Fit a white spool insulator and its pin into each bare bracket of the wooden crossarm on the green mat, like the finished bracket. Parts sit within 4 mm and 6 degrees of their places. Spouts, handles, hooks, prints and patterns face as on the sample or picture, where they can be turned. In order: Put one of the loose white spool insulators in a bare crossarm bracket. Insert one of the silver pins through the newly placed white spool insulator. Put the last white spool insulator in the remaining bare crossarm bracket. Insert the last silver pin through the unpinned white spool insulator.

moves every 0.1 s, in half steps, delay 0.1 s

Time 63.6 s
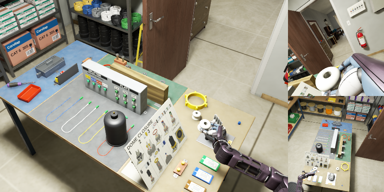C544 R574747451438536569574499567024t513513605i512561606m505538553r492536547l482535543e638743369

B496483507
B496481508
B495478509
B495476510
B494474511
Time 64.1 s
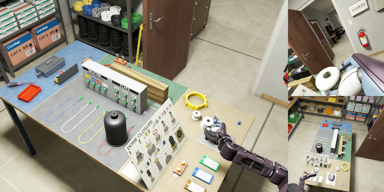C544 R578747455436536568572499569024t513513605i512561606m505538553r492536547l482535543e645743375

B494472511
B494469512
B493467514
B493464515
B492462516
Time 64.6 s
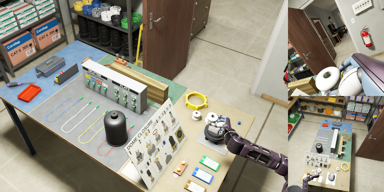C544 R585747463433536565569499572024t513513605i512561606m505538553r492536547l482535543e655743385

B492460516
B491459517
B491456518
B491454519
B490452520
